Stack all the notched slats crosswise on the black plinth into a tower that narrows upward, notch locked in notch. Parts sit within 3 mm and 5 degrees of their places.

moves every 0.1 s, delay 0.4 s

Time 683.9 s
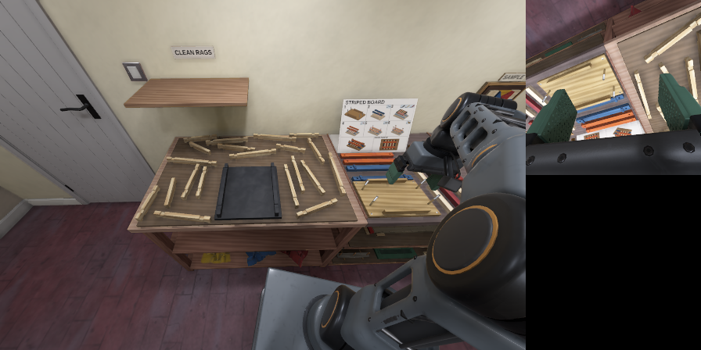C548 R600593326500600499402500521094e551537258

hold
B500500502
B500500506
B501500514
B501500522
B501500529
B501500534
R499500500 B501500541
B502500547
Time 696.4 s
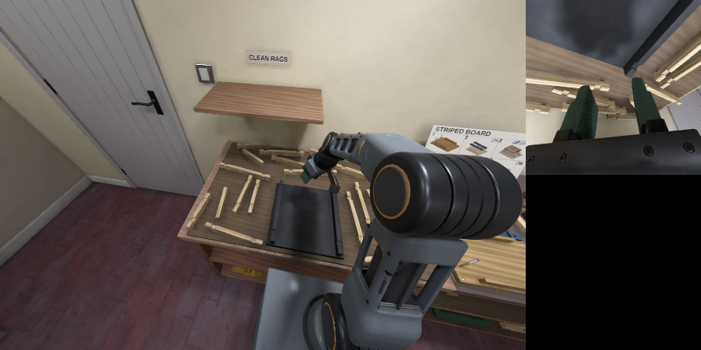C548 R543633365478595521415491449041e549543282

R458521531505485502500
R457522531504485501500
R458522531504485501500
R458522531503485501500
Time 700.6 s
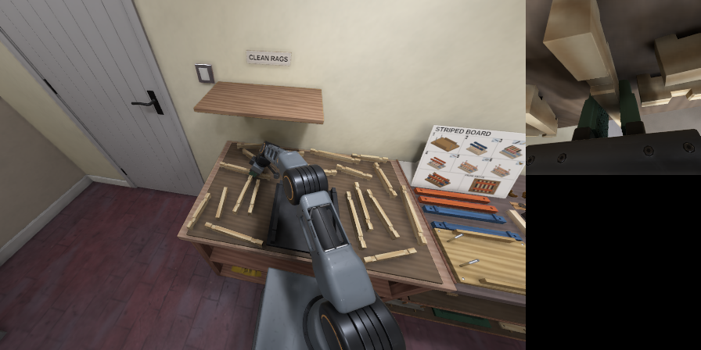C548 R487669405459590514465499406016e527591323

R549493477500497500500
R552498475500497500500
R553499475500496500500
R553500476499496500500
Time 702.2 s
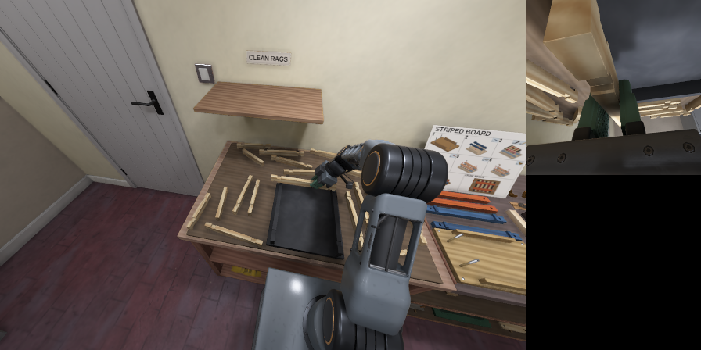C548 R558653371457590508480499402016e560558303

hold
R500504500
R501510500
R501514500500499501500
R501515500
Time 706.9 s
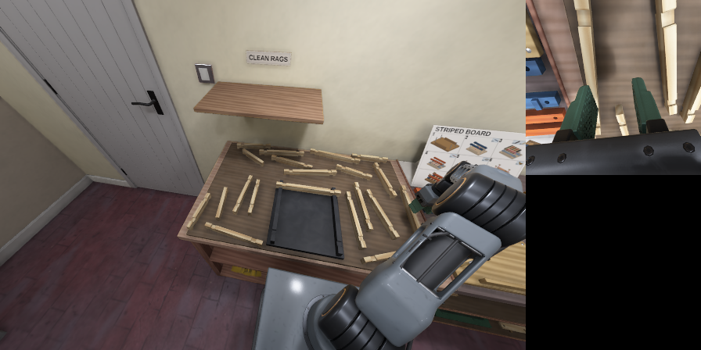C548 R652650337495600500400495508042e594565289

hold
hold
hold
hold
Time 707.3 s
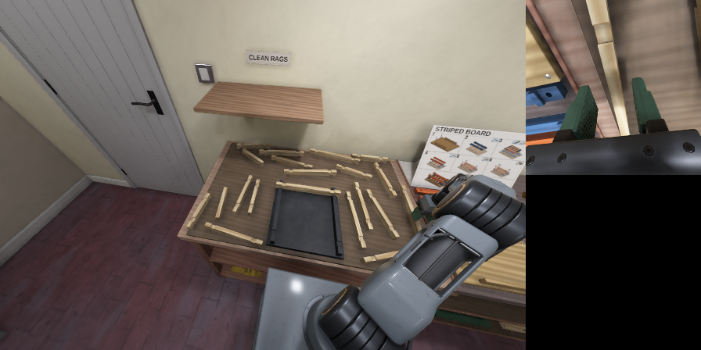C548 R658661335500600499403500524042e598571290

R500508501
R500516502
R500520502
R500518501500501500500
R500515501
R500512501
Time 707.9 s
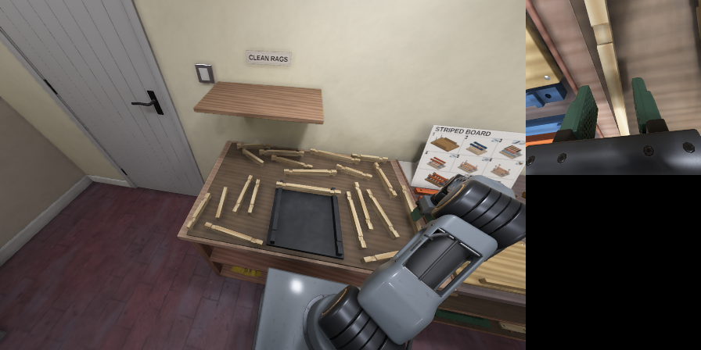C548 R658662335500600499403500524042e599572290

R500507500
hold
hold
hold
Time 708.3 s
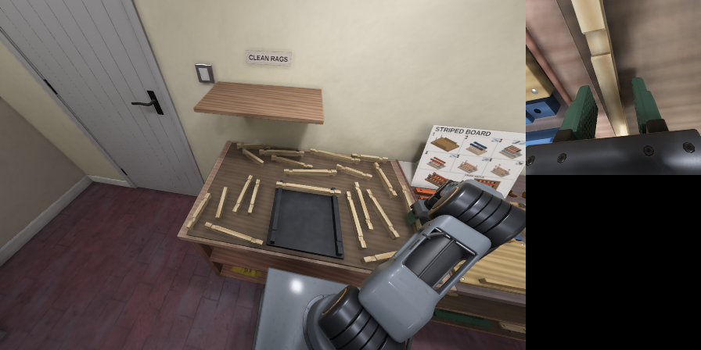C548 R658669335500600499403500525042e601576292

R500500500500500500460
R500500500500500500460
R500500500500500500460
hold
R500500500500500500463
hold
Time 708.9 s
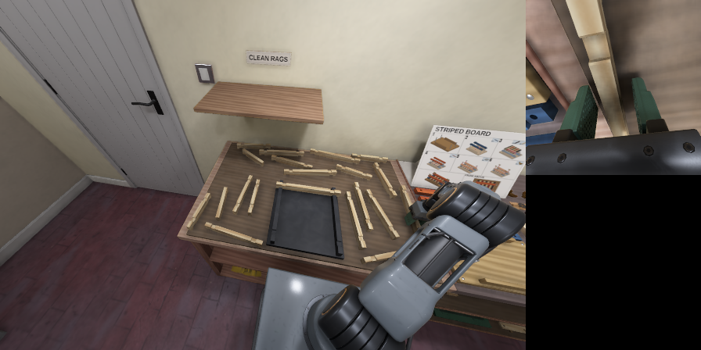C548 R658671335500600499403500525042e601577292

hold
hold
R500497500
R499486500
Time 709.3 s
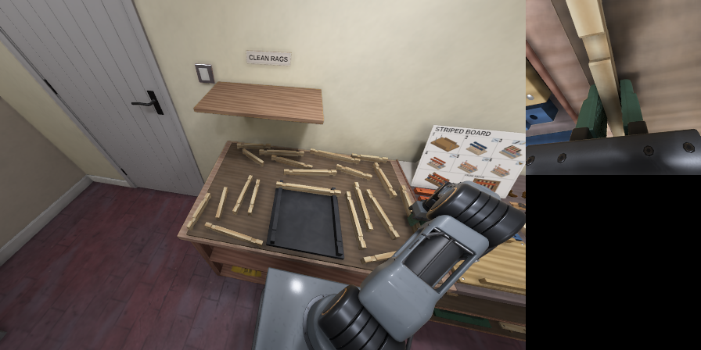C548 R658671335500600499403500525016e601577292

R495472500500502500500
R484464498500507500500
R471464496500513500500
R458475494500517500500
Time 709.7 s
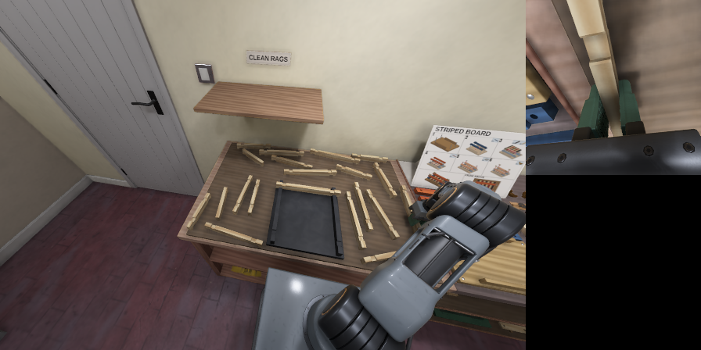C548 R658670335500600499403500525016e601577292

R449488493500518500500
R444496493500519501500
R443497493500519501500
R444498493500518501500
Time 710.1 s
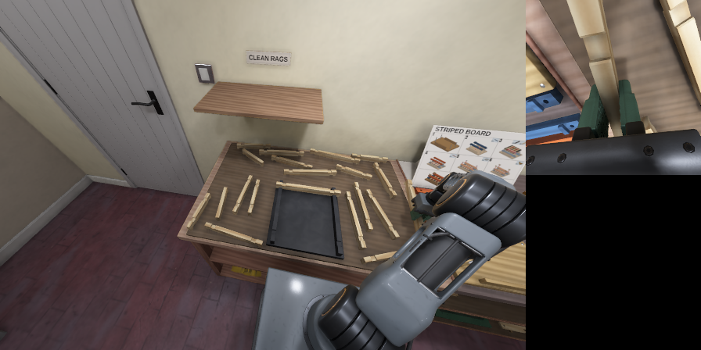C548 R650657334500600500407501537015e594566289

R444498493500518500500
R444498493500519500500
R443498492500519501500
R443499492500519501500
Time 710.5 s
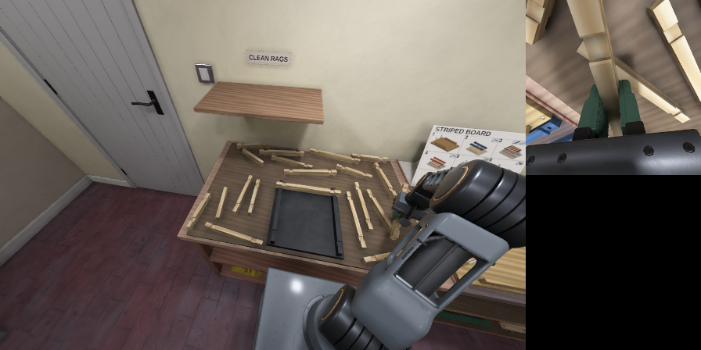C548 R626655331500600500420500561015e581554285

R444499493500518501500
R444499493500518500500
R444500493500519500500
R443500493500519501500
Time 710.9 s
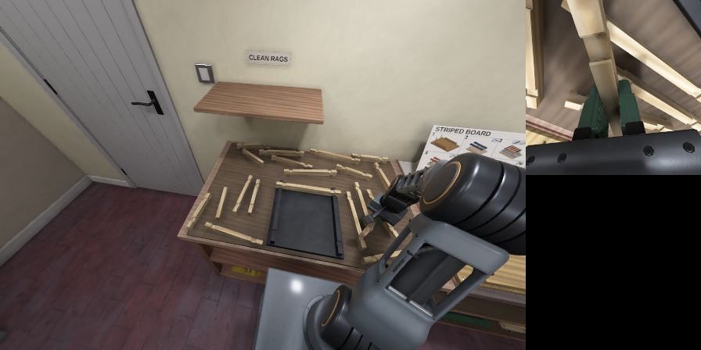C548 R603654328500600499440500580015e569546280

R443501493500518501500
R443501493500518501500
R443501493500519501500
R443501493500519501500
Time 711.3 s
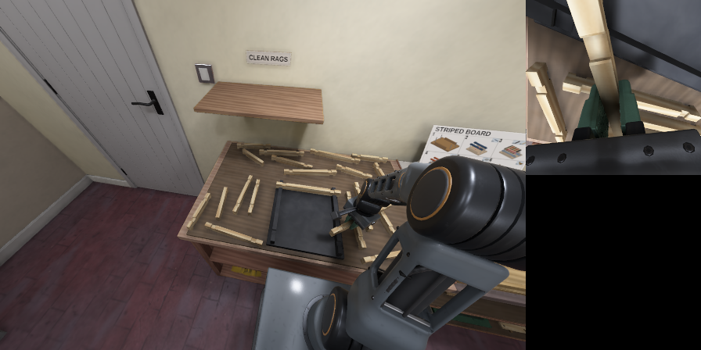C548 R580654324501600499463501593015e558541274

R443501493500518500500
R445501493500517500500
R449501494500516501500
R458501495500513501500
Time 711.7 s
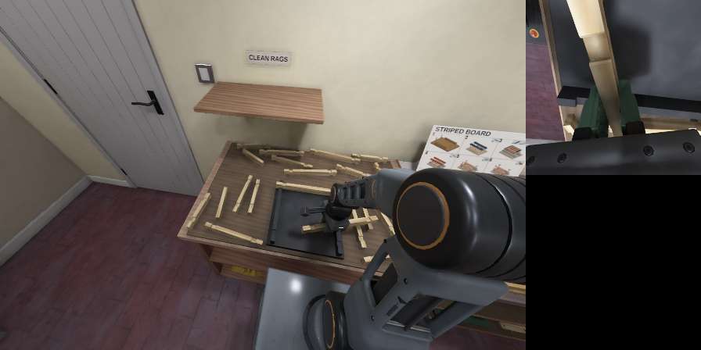C548 R556654321500600499489501599015e550539269

R468502496500509501500
R481501498
hold
hold
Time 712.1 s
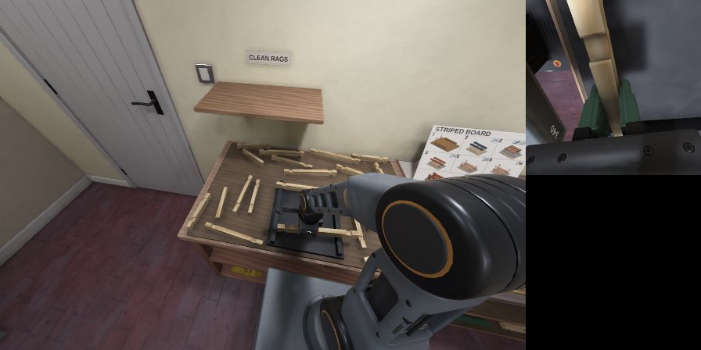C548 R535655318501600500513500599015e544538267

hold
hold
R500507501
R500513501500501499500
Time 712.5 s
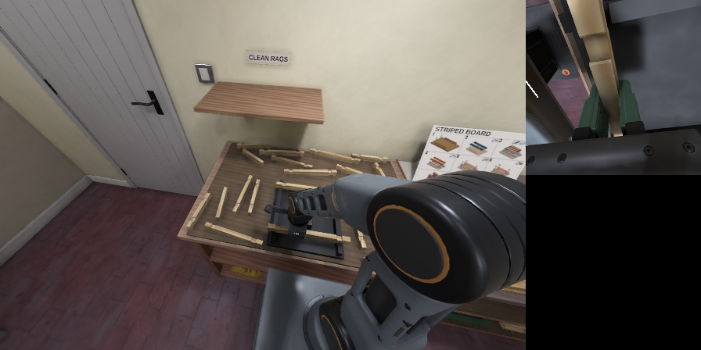C548 R528655317500600500519500598015e542539268

R500515501
R501512500
R501510500
R500509501
R500505501
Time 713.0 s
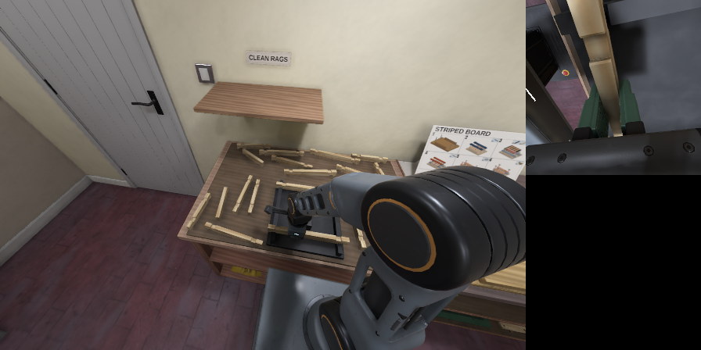C548 R528658318500600500519500598015e541539270

hold
hold
R500500500500500500500
hold
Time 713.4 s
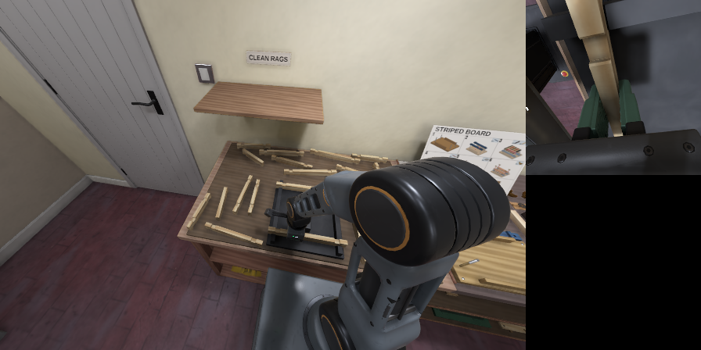C548 R529662317502600499519500598016e540541275

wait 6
R500500500500500500526
hold
hold
hold
hold
hold
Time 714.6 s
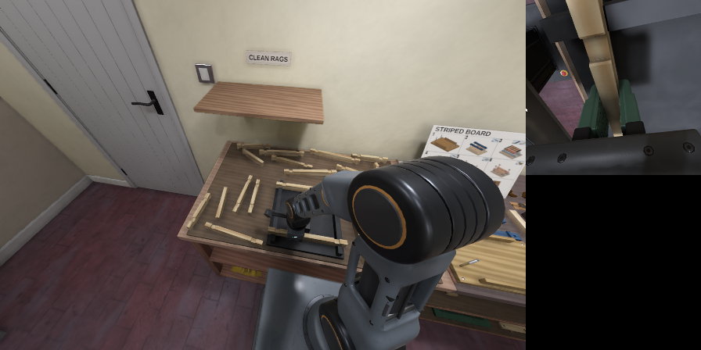C548 R529662317502600499519500598015e540541275

hold
hold
R500497500
R500486502499500499500
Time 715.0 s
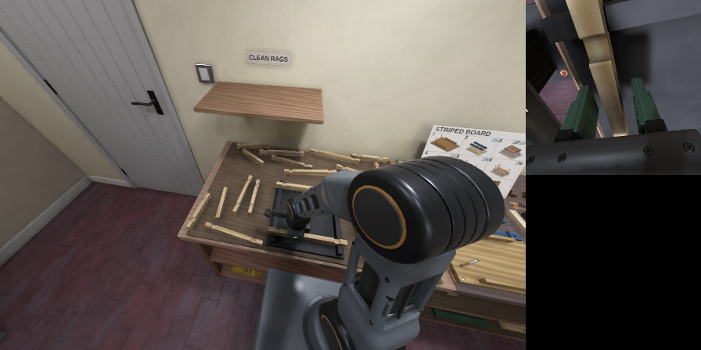C548 R529662317502600499519500598041e540541275

R501474504497500496500
R503470509495499490500
R505473514493499485500
R506481522492499482500
R507488529491498482500
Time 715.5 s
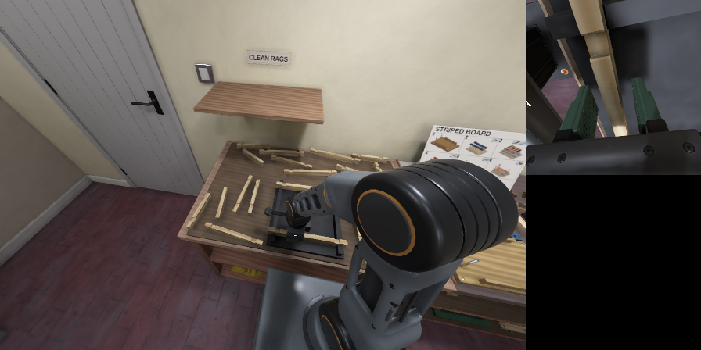C548 R529659318503600498519501598041e540540273

R507492534491498482500
R508492537492498483500
R509493541492498483500
R511494546492498483500
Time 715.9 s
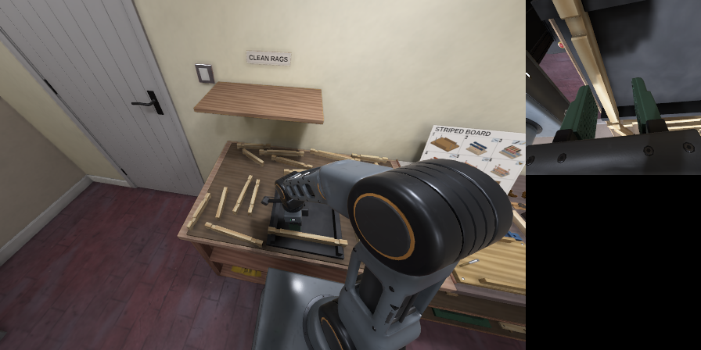C548 R531649325524596489518507598041e539540273

R512499551493498485500
R513503553495497489500
R514509553497497494500
R514512554499497498500
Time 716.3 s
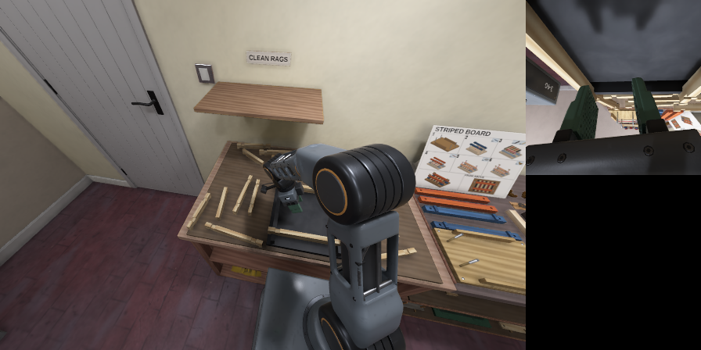C548 R534645342547585478518514597041e533548289

R514515554502496503500
R514516554505496508500
R513517553508496513500
R512518553509496516500
